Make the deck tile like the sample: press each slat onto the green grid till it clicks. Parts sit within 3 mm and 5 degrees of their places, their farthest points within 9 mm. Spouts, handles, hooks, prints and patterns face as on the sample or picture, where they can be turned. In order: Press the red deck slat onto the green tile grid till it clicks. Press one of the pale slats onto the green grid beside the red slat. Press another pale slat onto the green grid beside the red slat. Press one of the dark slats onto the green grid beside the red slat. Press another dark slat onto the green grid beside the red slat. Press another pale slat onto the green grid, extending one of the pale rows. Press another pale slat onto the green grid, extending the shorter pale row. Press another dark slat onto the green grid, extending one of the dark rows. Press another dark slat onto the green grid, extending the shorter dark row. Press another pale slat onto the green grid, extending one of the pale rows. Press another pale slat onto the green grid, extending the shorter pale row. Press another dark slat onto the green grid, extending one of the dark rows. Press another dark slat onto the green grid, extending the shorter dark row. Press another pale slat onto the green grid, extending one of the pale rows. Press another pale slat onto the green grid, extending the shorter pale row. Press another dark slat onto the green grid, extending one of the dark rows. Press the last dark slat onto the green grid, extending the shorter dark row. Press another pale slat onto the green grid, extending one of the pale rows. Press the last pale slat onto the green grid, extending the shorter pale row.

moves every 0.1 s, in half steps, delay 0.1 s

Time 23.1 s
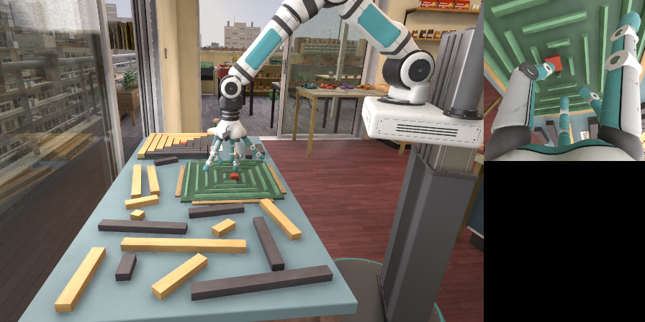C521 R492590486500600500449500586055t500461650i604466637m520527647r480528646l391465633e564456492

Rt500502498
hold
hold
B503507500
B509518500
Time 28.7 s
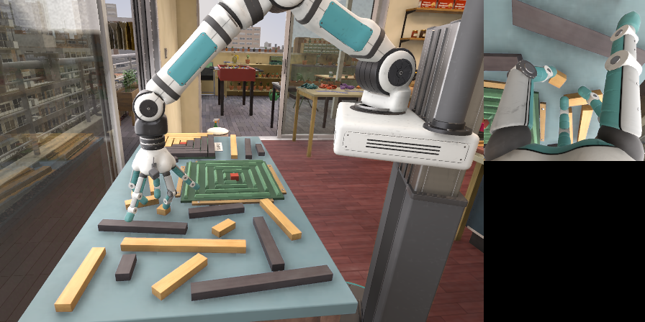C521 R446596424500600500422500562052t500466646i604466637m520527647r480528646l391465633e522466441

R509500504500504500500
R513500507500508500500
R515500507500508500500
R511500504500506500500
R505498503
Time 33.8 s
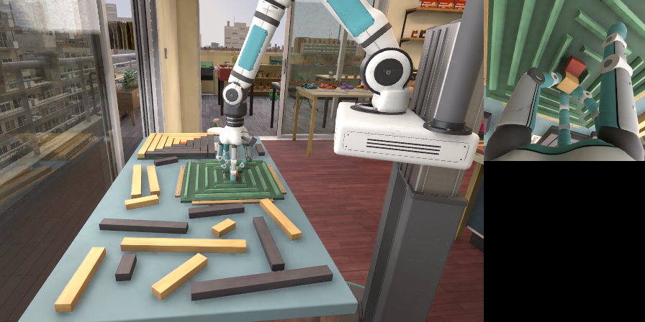C521 R495596487500600500405500531023t500480646i595469643m512517646r490514644l409470645e541444474

R503504507500490500500i508497494m499497499r499502501l493498496
R503506505500490500500t500502499i507498495l493498496
R502506502m499496498l494498497
R502506502500498502500i502500499l496499498
Ri501500499
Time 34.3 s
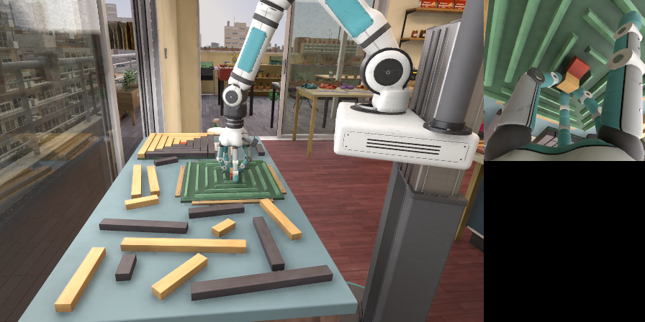C521 R495598488500600500403500524025t500479646i605466636m512517646r489516645l400468640e540445474

R504504501
hold
Ri499500501m499497499l499500499
hold
hold
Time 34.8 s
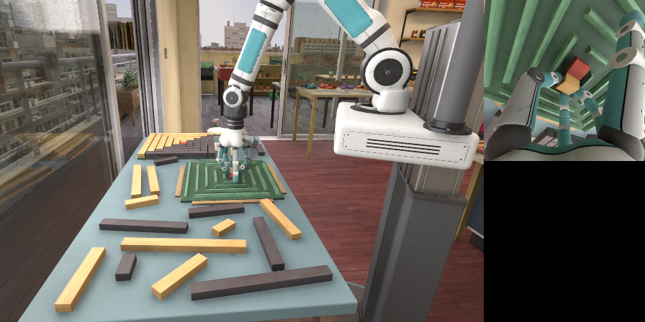C521 R495598488500600500403500524025t500480646i605466636m512517646r489516645l399468639e540445475

Rt500501499i499500500m500498499
R502502500t500499500i501500499m500499500l501500501
Rm501500500l501500501
Rt500499500i504499497m500501500r499501500
R502496500t500499500m501501500r499502500
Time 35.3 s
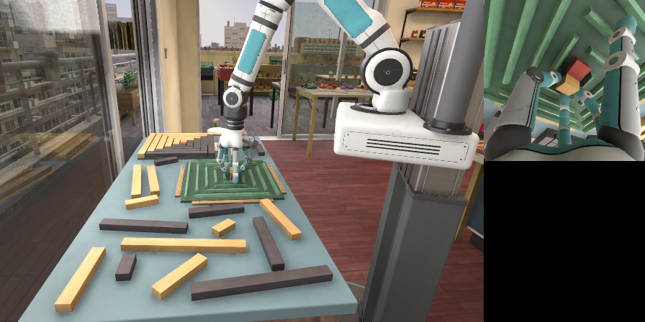C521 R495599488500600500403500524027t500478646i603467638m513518646r489516645l399467639e540445475

R502492500t500498500m501501500r499502500
R502488502t500495500m503504500r497504500l499500499
R502484502t500491500i504499496m505507500r494508501l494498495
R500484502t500490500m506508500r493509501l491497493
R492486500i506498494l491497493
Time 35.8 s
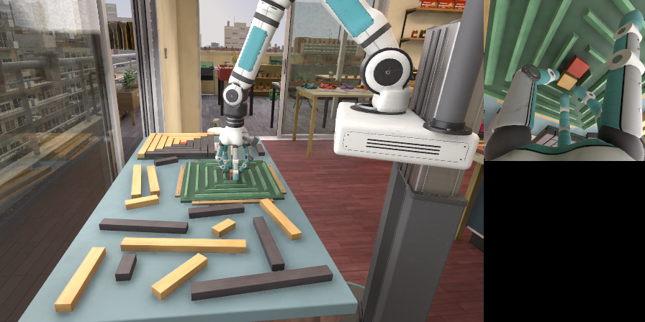C521 R495596488500600500403500524040t500471646i606466635m516523646r484522646l396467637e541444474

R475490501l494498495
R465494503l497499497
R467498503l498499498
R477500501i505498495
R492500500i505498495
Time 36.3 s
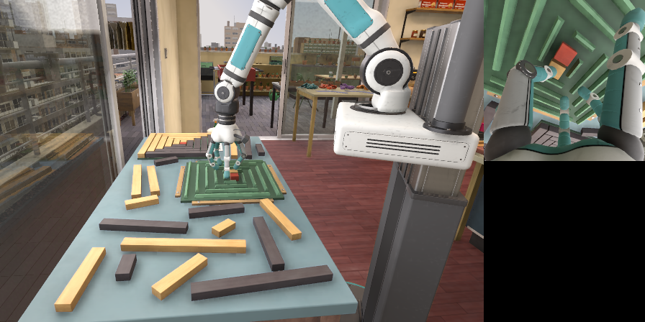C521 R488595488500600500403500524051t500466646i607465634m520528646r481527646l388464630e540445474

hold
R502498502i505498495
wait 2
Ri502499498
R502506500
R504516501
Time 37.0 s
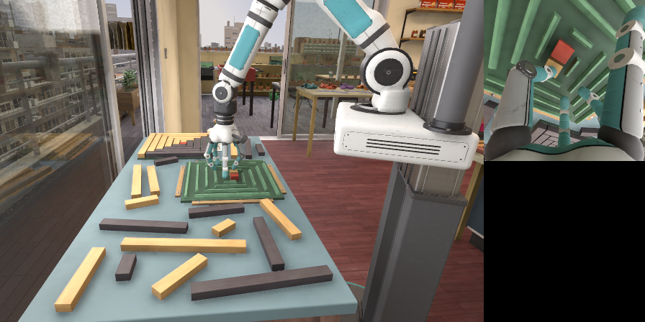C521 R487595488500600500403500524051t500466646i609465633m520528646r480527646l387463629e539446474

R504528501
R502542502t500499501i504499496
R500546502
R497544504t500496505i503499498
Rt500494507
